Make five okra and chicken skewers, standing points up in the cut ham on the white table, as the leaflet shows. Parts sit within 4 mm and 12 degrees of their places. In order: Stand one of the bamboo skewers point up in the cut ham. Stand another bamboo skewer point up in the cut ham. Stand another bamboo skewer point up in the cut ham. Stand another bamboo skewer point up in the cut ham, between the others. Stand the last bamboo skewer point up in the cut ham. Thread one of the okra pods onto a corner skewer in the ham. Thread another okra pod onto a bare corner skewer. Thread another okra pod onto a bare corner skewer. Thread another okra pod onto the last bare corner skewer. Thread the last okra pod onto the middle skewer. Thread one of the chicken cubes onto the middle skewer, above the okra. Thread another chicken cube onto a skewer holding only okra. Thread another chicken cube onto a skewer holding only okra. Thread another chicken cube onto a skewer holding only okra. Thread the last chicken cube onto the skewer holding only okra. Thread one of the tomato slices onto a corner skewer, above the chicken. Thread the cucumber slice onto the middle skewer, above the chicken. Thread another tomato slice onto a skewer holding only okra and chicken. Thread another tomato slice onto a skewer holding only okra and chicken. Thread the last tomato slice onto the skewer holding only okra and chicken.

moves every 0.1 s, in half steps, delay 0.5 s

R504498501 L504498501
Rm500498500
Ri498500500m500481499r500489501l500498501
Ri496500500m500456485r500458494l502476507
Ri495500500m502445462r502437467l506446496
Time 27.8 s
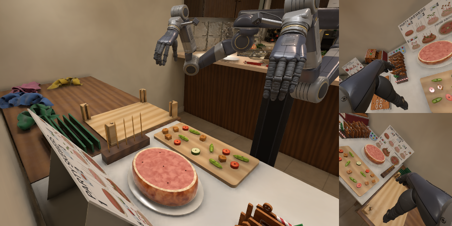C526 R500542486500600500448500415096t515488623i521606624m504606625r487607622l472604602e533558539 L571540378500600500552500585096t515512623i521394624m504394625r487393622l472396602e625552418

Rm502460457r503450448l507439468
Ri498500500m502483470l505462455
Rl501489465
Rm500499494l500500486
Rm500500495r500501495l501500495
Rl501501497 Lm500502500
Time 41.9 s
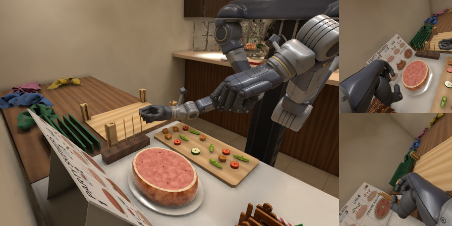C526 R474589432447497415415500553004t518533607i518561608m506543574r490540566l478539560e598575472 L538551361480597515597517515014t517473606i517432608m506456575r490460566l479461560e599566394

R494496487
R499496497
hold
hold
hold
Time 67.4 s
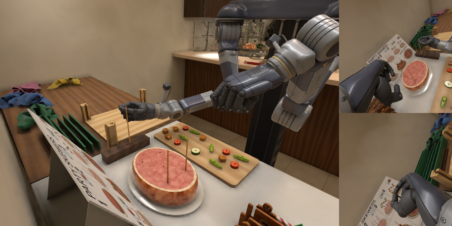C526 R465569399477479405403499524000t518538606i519552608m507545563r490543556l478542551e571583476 L538551361480597515597518515014t517473606i517432608m506456575r490460566l479461560e599566394

R514500480
R505500498502496501500
R501498503
hold
R500498500
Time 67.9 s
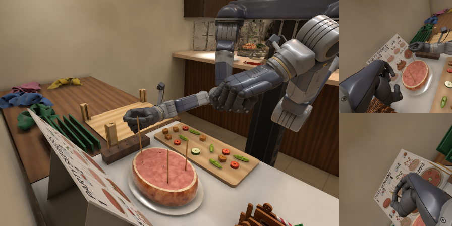C526 R477569380514482403401500486000t518538606i519552608m507545563r489543556l478542551e562582474 L538551361480597515597517515014t517473606i517432608m506456575r490460566l479461560e599566394

R497504497
R494510493
R495512496
R498512499
R501512503
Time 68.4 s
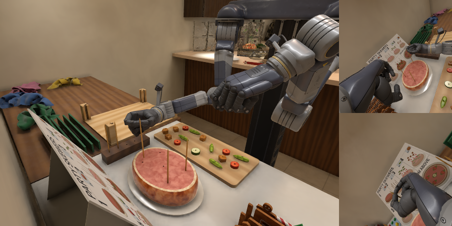C526 R479569377520483404402500480000t518538606i519552608m507545563r489543556l478542551e560581473 L538551361480597515597518515014t517473606i517432608m506456575r490460566l479461560e599566394

R501510503
hold
hold
hold
R505508504497500503500
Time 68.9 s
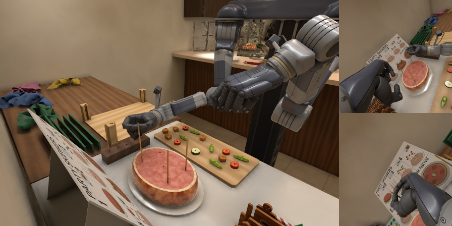C526 R478572376520483404402500480000t518538606i519552608m507545563r489543556l478542551e559581471 L538551361480597515597517515014t517473606i517432608m506456575r490460566l479461560e599566394

R507520509493500506500
R508526507494500504500
R505526504497500503500
R503516503497500501500
hold
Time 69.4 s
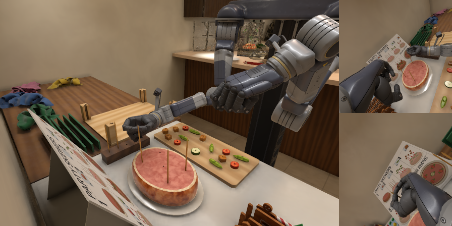C526 R478574376520483404402499480000t518538606i519552608m507545563r489543556l478542551e559580471 L538551361480597515597517515014t517473606i517432608m506456575r490460566l479461560e599566394

hold
hold
hold
Rt500503498i501496498
Rt500501499i500499499
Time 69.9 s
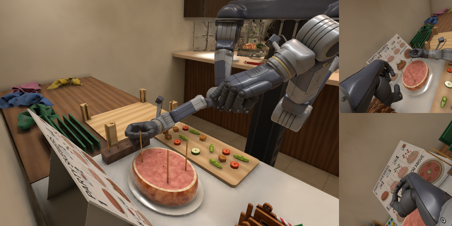C526 R479580377520479404402496480000t518538606i519552608m507545563r489543556l478542551e560580470 L538551361480597515597517515014t517473606i517432608m506456575r490460566l479461560e599566394

Rt500499500i500501500
Rt500498500i500502500
Rt500496500i499504500
Rt500494501i499509500m500499503r500498502l500499502
Rt500497500m500499506r500499504
Rt500499500r500498507l501498505
Rm499500506l501499503
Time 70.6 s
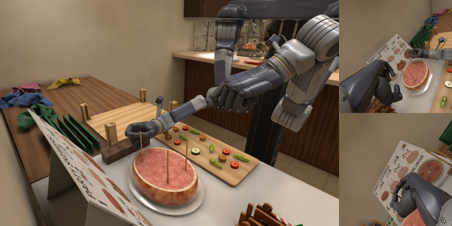C526 R479580377520479404402496480000t518537606i519552608m507545563r489543556l478542551e560580470 L538551361480597515597517515014t517473606i517432608m506456575r490460566l479461560e599566394

Rm499500506r500500504l501498503
Rr500500502l501499503
Rr500500502
Rm500500501
R502498505r500500501l500500502
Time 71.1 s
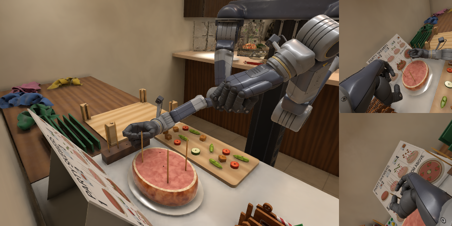C526 R479580377520479404402496480005t518533606i518561608m507544568r490541561l478540555e560580470 L538551361480597515597517515014t517473606i517432608m506456575r490460566l479461560e599566394

R499492521r500499501
R494486538500502500500
R490480554502510501500
R488478560504520500500
R486482561506528500500
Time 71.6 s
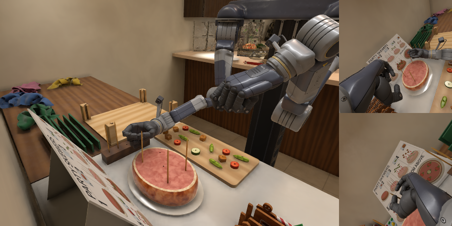C526 R479580377520479404402496480005t518533606i518562608m506544574r490541565l479539558e560580470 L538551361480597515597517515014t517473606i517432608m506456575r490460566l479461560e599566394

R480488559507532498500
R473498554507532498500
R466506549507532498500
R462514543505534498500
R459520536505534498500
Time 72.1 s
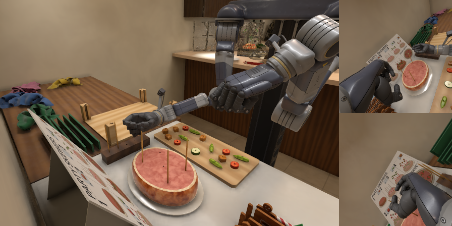C526 R476576389510482402400497491005t518533606i518562608m506543574r490540566l478539560e564583478 L538551361480597515597517515014t517473606i517432608m506456575r490460566l479461560e599566394

R460528528506532496500
R462534526506532496500
R467536524506532496500
R473534522506528496500
R480526520503522497500
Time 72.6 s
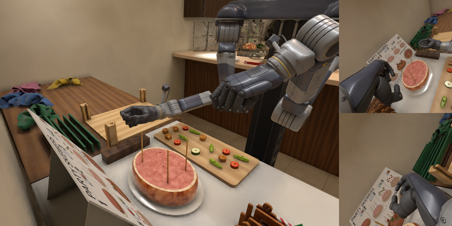C526 R465578403478489403403498522005t518533606i518562608m506543574r490540566l478539560e571585483 L538551361480597515597517515014t517473606i517432608m506456575r490460566l479461560e599566394

R487516517503516499500
R496506511
R500500504
hold
hold
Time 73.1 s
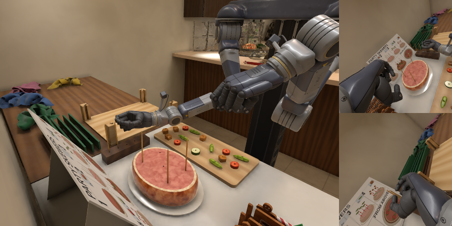C526 R454588411450495414414500550005t518533606i518562608m506543574r490540566l478539560e575576461 L538551361480597515597517515014t517473606i517432608m506456575r490460566l479461560e599566394

R492492488
R483488477
R484490475
R487494478
R493496489
R501496498
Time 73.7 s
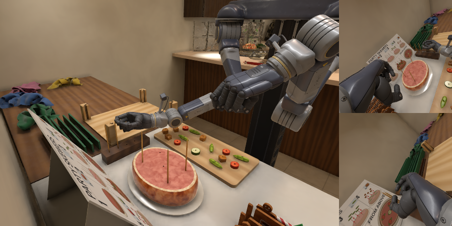C526 R453589412447496415415500553005t518533606i518562608m506543574r490540566l478539560e575574458 L538551361480597515597518515014t517473606i517432608m506456575r490460566l479461560e599566394

hold
hold
Rt500504500i500496500
Ri500495500
Rt500504500i501495500
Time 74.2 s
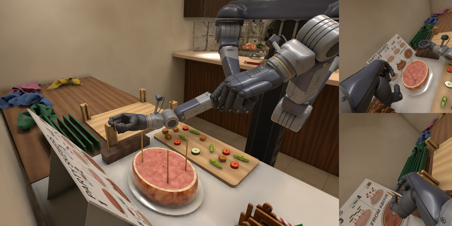C526 R449587406447496415415500553005t518533606i518562608m506543574r490540566l478539560e570570453 L538551361480597515597517515014t517473606i517432608m506456575r490460566l479461560e599566394

Ri501495500
Ri501495500
Rt499501500i500495499
Rt500502500
Rt500503500
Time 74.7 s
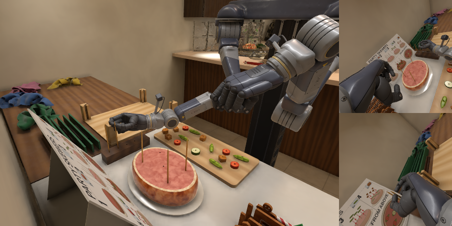C526 R449587406447496415415500553000t518537606i518557608m506543574r490540566l478539560e571570453 L538551361480597515597517515014t517473606i517432608m506456575r490460566l479461560e599566394

Rt500500499
Rt501502498i501496498m500500498r500501498l500501498
Rt501504497i501495497m500500497r500500497l501500497
Rm500500497l501501497
Rt500505498i501495497m500500497r500500497l501501497
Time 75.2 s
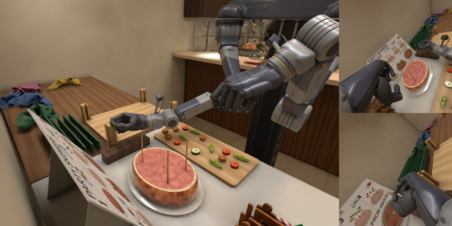C526 R449587406447496415415500553000t517538606i519553608m506544574r490540566l478539560e571570453 L538551361480597515597517515014t517473606i517432608m506456575r490460566l479461560e599566394

Rm500500497r500500497
Rm500500497l500500498
Rm500500497r500501497l500500498
R501496503497500501500
R502494505495500502500m500500497r500501497l500501498
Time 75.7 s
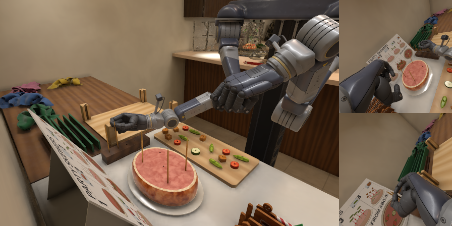C526 R449587406447496415415500553000t518538606i519552608m506544571r490540563l479540557e571570453 L538551361480597515597517515014t517473606i517432608m506456575r490460566l479461560e599566394

R502492507492500503500
R502490505492500505500
R503488503491500507500m500501498r500501498l500501498
R501488503489500507500
R501488503490500505500
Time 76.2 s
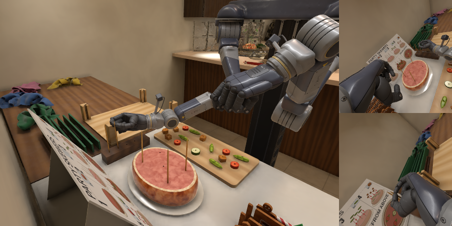C526 R449587406447494415415500553000t518538606i519552608m506544566r490541559l478540553e570570453 L538551361480597515597517515014t517473606i517432608m506456575r490460566l479461560e599566394

R502484501489500507500
R502476501491500507500
R504466500494500504500e504500501
R525452484497492501500
R549446467500484500500
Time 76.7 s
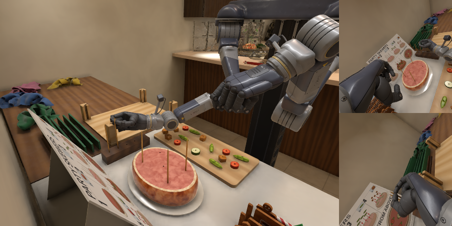C526 R450584407447485416415500553000t518538606i519552608m506545563r490542556l478542551e570570453 L538551361480597515597517515014t517473606i517432608m506456575r490460566l479461560e599566394

R569454453501480498500
R581468445503478499500
R585480440502478501500
R583486439502478501500e530512528
R583492439503476499500
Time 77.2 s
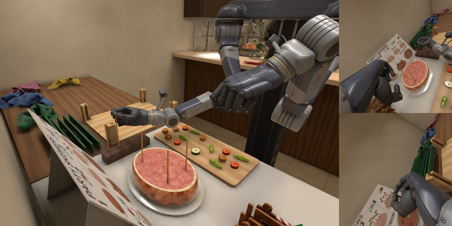C526 R453575404452478415413500549000t518538606i519552608m506545563r490542556l478542551e572571454 L538551361480597515597517515014t517473606i517432608m506456575r490460566l479461560e599566394

R585496438503476499500
R582500441502478501500
R576502445502480501500
R561506457502484501500
R542506473500490500500
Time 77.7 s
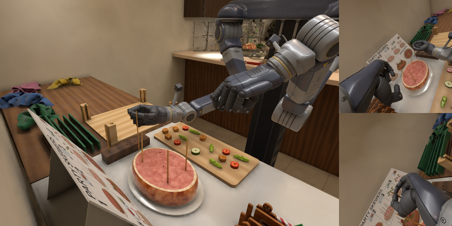C526 R476568387470481406405500530000t518538606i519552608m506545563r490542556l478542551e584574462 L538551361480597515597517515014t517473606i517432608m506456575r490460566l479461560e599566394

R519504488500494500500
hold
hold
R501498503
R501498503
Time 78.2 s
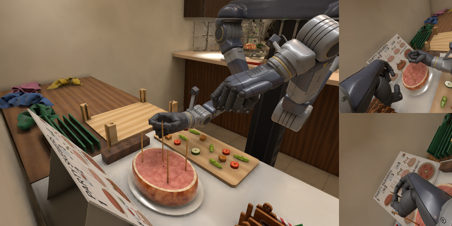C526 R496569372487483402401500513000t518538606i519552608m506545563r490542556l478542551e590575465 L538551361480597515597518515014t517473606i517432608m506456575r490460566l479461560e599566394

R499502504
R493504506
R491506507
R492506505
R494508504
R499510502
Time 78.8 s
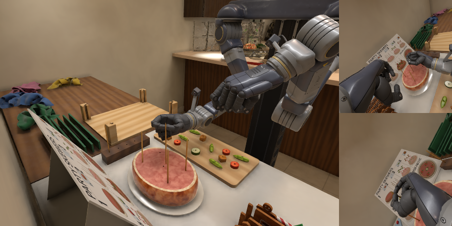C526 R498569371489483402401500511000t518538606i519552608m506545563r490542556l478542551e590575466 L538551361480597515597517515014t517473606i517432608m506456575r490460566l479461560e599566394

R501510503
R501508503
R501506503
hold
hold
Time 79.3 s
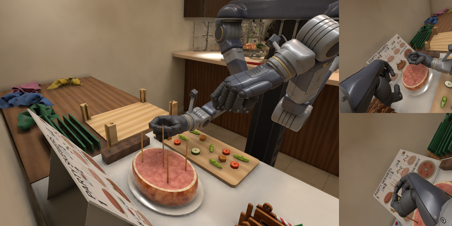C526 R496572372489483402401500511000t518538606i519552608m506545563r490542556l478542551e588576466 L538551361480597515597517515014t517473606i517432608m506456575r490460566l479461560e599566394

hold
R500510504
R502522505497500501500
R502526505e493500497
R500524504e492502499
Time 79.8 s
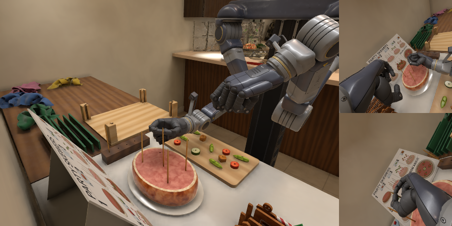C526 R496574372489483402401500511000t518538606i519552608m506545563r490542556l478542551e588575465 L538551361480597515597518515014t517473606i517432608m506456575r490460566l479461560e599566394

R501514503
R501504503
hold
hold
Rt500503499i500496498r500501500
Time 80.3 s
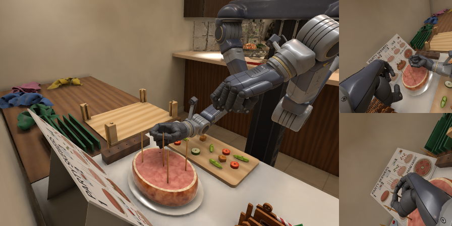C526 R496579372489482402401499511000t518538606i519552608m506545563r490542556l478542551e588575465 L538551361480597515597518515014t517473606i517432608m506456575r490460566l479461560e599566394

Rt500501499i500499499
Rt500499500i500501500r500499500
Rt500498500i500502500r500499500
Rt500496500i500504500
Rt500494501i499508500m500499503r500499502l500499502
Rt500497500i499507500m500499507r500499506l500499503
Rm500498507l501498506
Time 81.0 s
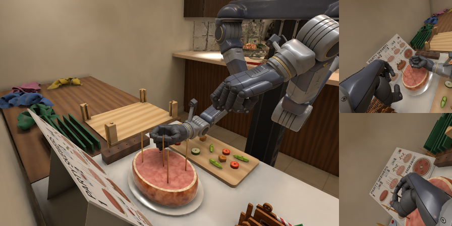C526 R496580372489482402401500511000t517538606i519552608m506545563r490543556l478542551e587576465 L538551361480597515597518515014t517473606i517432608m506456575r490460566l479461560e599566394

Rm500500506l501499504
Rm500500505r500500502l500500502
Rm500500502r500500502l500500502
Rm500500502r500500502
Rr500500502
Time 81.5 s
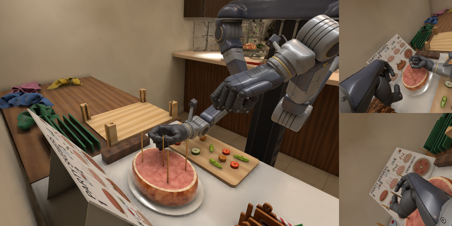C526 R496580372489482402401500511004t517533606i518560608m506543568r490540560l478541553e587576465 L538551361480597515597518515014t517473606i517432608m506456575r490460566l479461560e599566394

R500498504r500500502l500500501
R500492522500502500500m500501501r500500502l500500501
R495488541500504500500
R469490553503510499500
R440496557505518498500l501499501
R424502555507522498500
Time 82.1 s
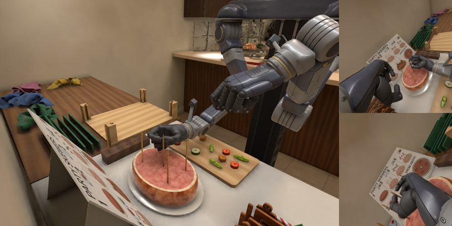C526 R496580372489482402401500511004t517533606i518561608m506543574r490540564l478540558e587576465 L538551361480597515597517515014t517473606i517432608m506456575r490460566l479461560e599566394

R419508551507522498500e472496479
R417512545507522498500e465496474
R417514545507522498500e461490466
R417514545505522498500
R417518544506522496500
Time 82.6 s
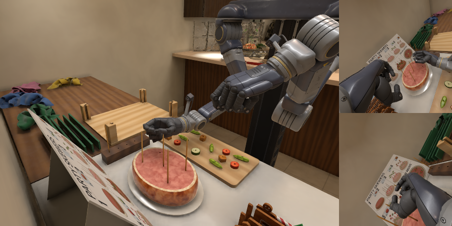C526 R486579384479485403402500521004t517533606i518561608m506544574r490540566l479539559e587577467 L538551361480597515597518515014t517473606i517432608m506456575r490460566l479461560e599566394

R423524539508520497500
R433524537506518496500
R449520532503516497500
R468516522503510499500
R485508511503506499500
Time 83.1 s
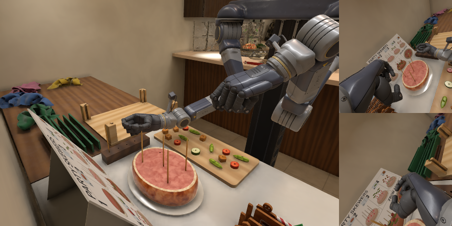C526 R464582396461490408408500539004t517533606i518561608m506544574r490540566l479539560e578575461 L538551361480597515597518515014t517473606i517432608m506456575r490460566l479461560e599566394

hold
R502498501500500500500
hold
hold
R493492489
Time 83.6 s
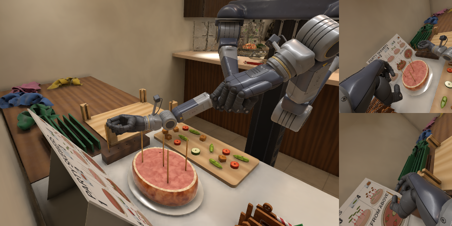C526 R446589405447496415415500553004t517533606i518561608m506544574r490540566l479539560e567570452 L538551361480597515597517515014t517473606i517432608m506456575r490460566l479461560e599566394

R488488476
R485490473
R487494478
R493496489
hold
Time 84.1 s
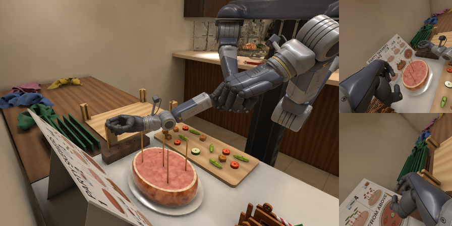C526 R446589405447497416415500553004t517533606i518561608m506544574r490540566l479539560e567569452 L538551361480597515597517515014t517473606i517432608m506456575r490460566l479461560e599566394

hold
hold
hold
Rt500504501i500495500
hold
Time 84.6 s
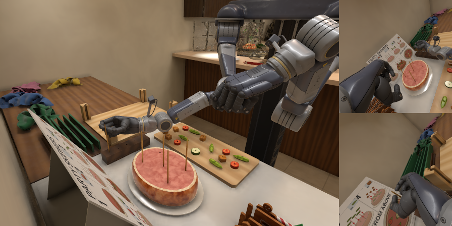C526 R443588399447496416415500553004t517533606i518561608m506544574r490540566l479539560e562565448 L538551361480597515597517515014t517473606i517432608m506456575r490460566l479461560e599566394

Rt500504500i501495500
Ri501495500
Ri501495500
Rt500501500i500496499
Rt500503500
Rt500499500
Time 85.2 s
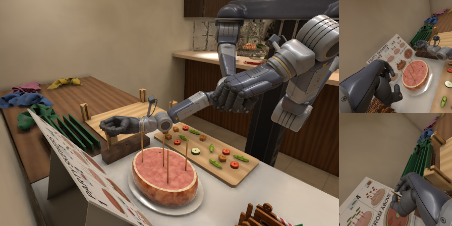C526 R443588399447497416415500553000t517536607i518557608m506544574r490540566l479539560e562565448 L538551361480597515597517515014t517473606i517432608m506456575r490460566l479461560e599566394

Rt500501498i500497498m500500499r500500499l500500499
Rt501503497i501494497m500500497r500500497l500500498
Rt501505497l501500497
Rm500500497r500500497
Rm500500497r500500497l501501497
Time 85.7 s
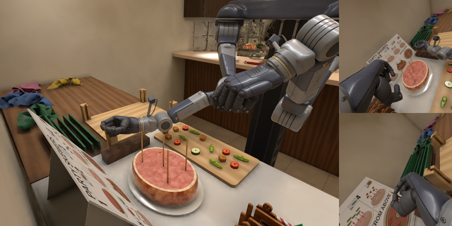C526 R443587399447497416415500553000t517539607i519553608m506544574r490540566l479539560e562565448 L538551361480597515597517515014t517473606i517432608m506456575r490460566l479461560e599566394

Rm500500497
Rm500500497r500500497l500500498
R501496503497500501500m500500497r500500497l500500498
R502494505495500502500
R502492505494500504500t500505498m500500497r499501497l500501498
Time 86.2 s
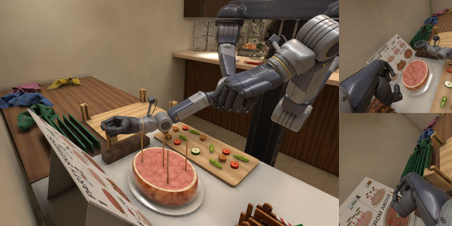C526 R443588399447497416415500553000t518538606i519551608m507544570r490540562l479539556e562565448 L538551361480597515597517515014t517473606i517432608m506456575r490460566l479461560e599566394

R502490505492500505500
R502490505492500505500
R503488503492500505500m500501498r500501499l500501499
R501488503489500507500
R501488503489500507500
